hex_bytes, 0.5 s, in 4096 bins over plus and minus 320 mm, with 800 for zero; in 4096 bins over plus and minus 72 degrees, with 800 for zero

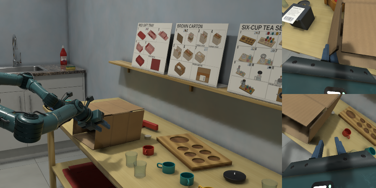R -168 473 1435, 51 61 61, 86 -40 -31, 37. L -344 519 1723, 53 64 56, 57 21 -79, 3. Base. Camera 616, 0 21 98, 100 -1 0

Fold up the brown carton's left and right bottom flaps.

7FD74F7B97A67C1B2F995800800800800800800F46800800800
